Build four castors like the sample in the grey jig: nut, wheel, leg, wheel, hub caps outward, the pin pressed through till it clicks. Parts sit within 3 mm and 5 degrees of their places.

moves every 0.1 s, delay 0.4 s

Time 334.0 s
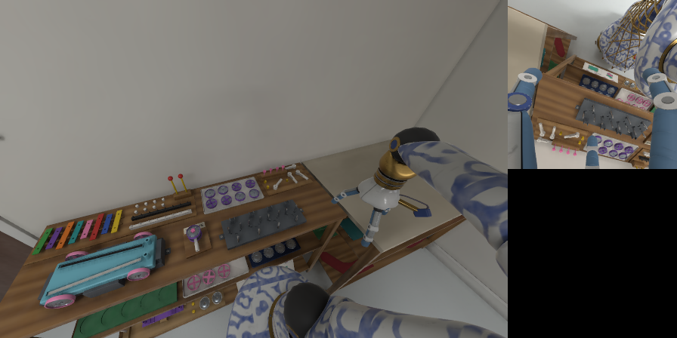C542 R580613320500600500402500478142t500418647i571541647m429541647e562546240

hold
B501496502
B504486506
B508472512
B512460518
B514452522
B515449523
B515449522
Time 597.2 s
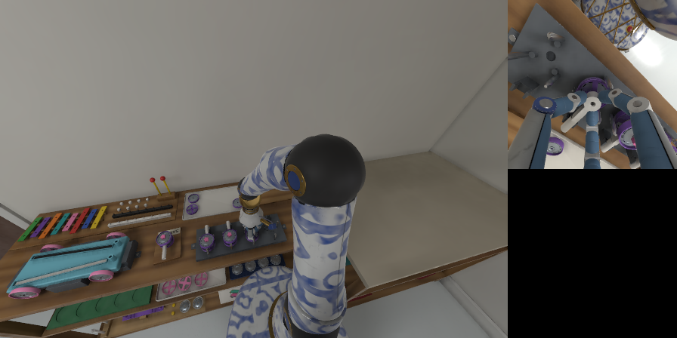C542 R498663336503600499409502459019t500483647i516509647m484509646e522540290

Rt500499500i501500500m499501500
Rt500498500i502501500m498501500
R501499500t500498500i503501500m498501500
R500497500t500497500i504501500m497502500
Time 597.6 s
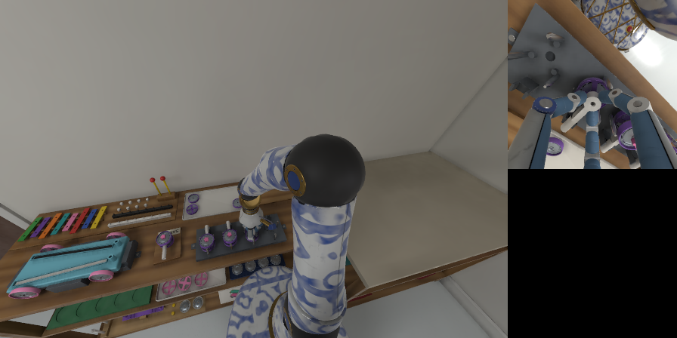C542 R498663336503600499409502459020t500483647i516509647m484509646e521540290

R500492499i504501500m498501500
R500487499i503501500
R500481500i501500500
R500479501
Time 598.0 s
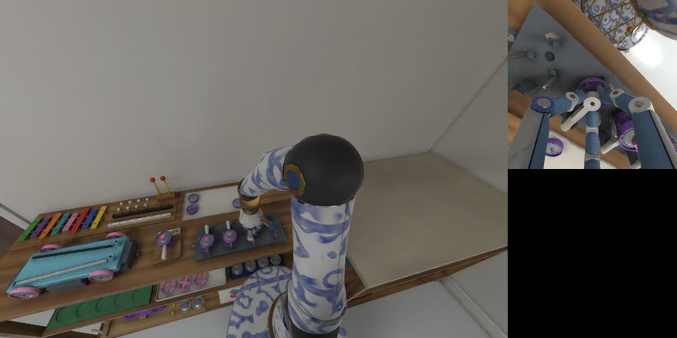C542 R498664336503600499409502459024t500480647i517511647m482510646e521540290

R500486501i499500500
R500495500
hold
hold
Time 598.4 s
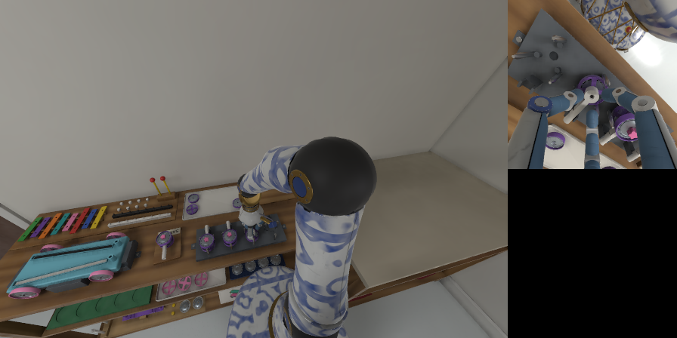C542 R498658336503600499409502459029t500478647i520511647m480511646e523538285

R497498506501503502500t500495500i504502500m496503500
R494495514502508504500t500489499i509505500m491506500
R491495524501514502500t500485499i513508500m487508500
R487497532500519501500t500483500i515509500m485509500
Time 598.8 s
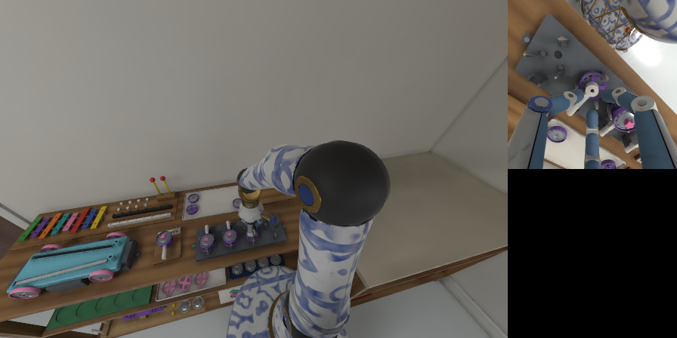C542 R498654336503600499409502459029t500478647i520511647m480511646e523538283

R484500539500522500500t500486500i513508500m487507500
R484502541500523500500
R483505542500524500500
R483507542501524500500i502501500m498501500
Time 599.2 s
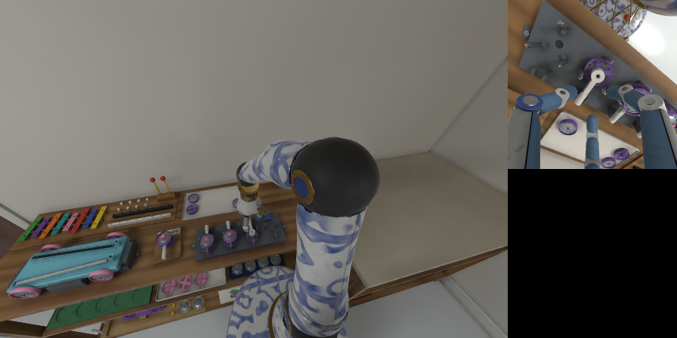C542 R495653344500600500403500474053t500465646i530517647m470517647e523539286

R483510541501524500500
R484514539501523500500
R486518533501519500500
R490520525501514501500
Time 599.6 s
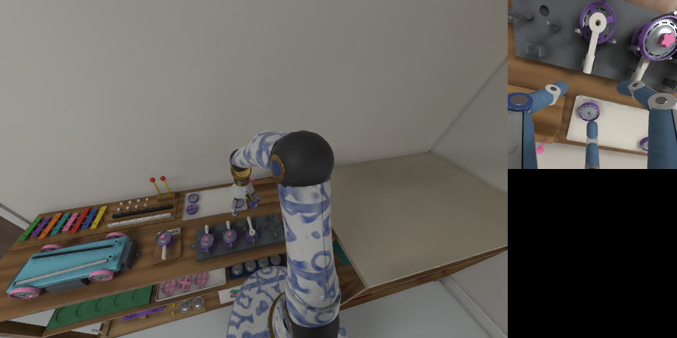C542 R487654363500600499400500510076t500453646i540523647m460523647e518545301

R494519515501509501500
R497515506
R499507501
R500502500
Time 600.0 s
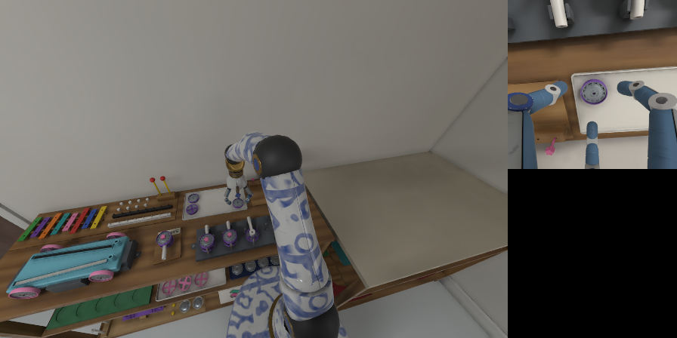C542 R481661378500600500408500540077t500453646i540524647m460523647e511554315

hold
R500500500500501500500
hold
R501499500500500500500
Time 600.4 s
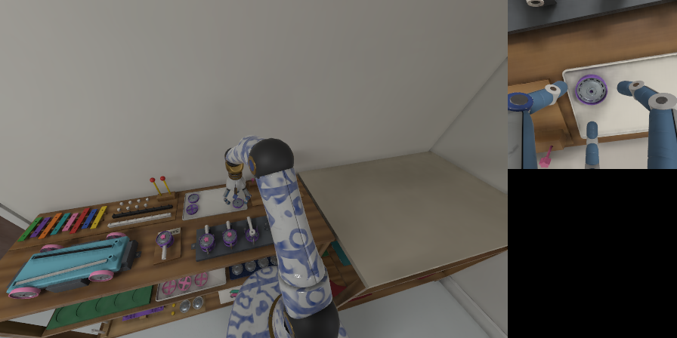C542 R480666381500600500411500545077t500453646i540524647m460523647e508559319

R501501500t500503500i498498500m503499500
R501507499t500505500i496497500m504498500
R501514499t500505500m504498500
R501514499t500505500i495498500m504498500
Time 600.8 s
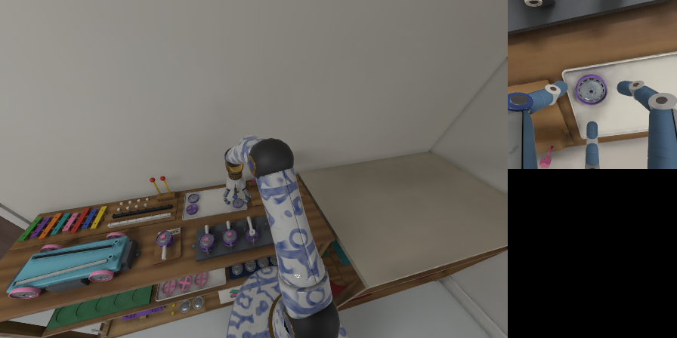C542 R480666381500600500411500546077t500453646i540524647m460523647e508559319

R500512499t500505500i495498500m504498500
R500508499t500505500i495497500m504497500
R500505500t500505500i495497500m504497500
Rt500505500i495497500m504497500
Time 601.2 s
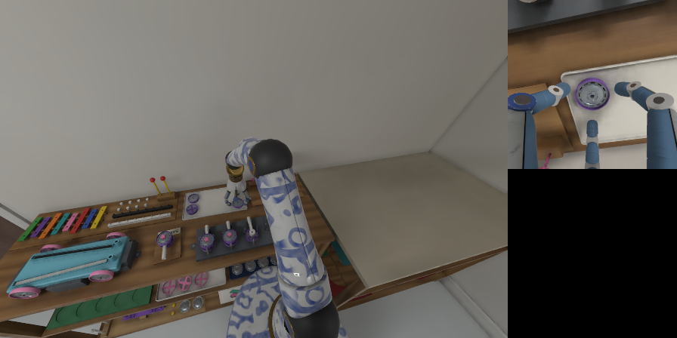C542 R480670381500600500411500546069t500458646i537521647m463521647e508560321

Rt500505500i495497500m505498500
Rt500505500i495497500m505498500
Rt500501499i498498499m502499499
Rt500504499i493496498m506496498
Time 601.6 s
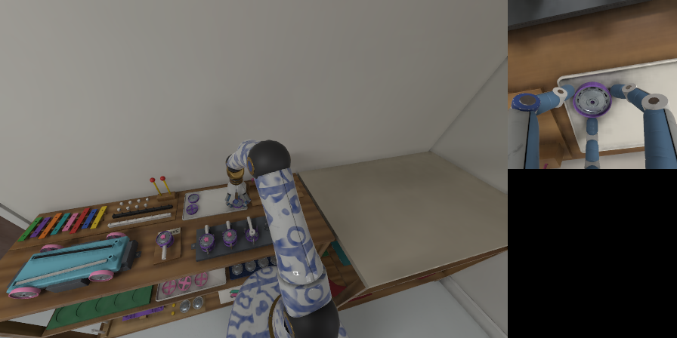C542 R480674381500600500411500545056t500464646i531518647m468518647e507562322

Rt500508498i489494496m510494497
Rt500508498
hold
R500497500
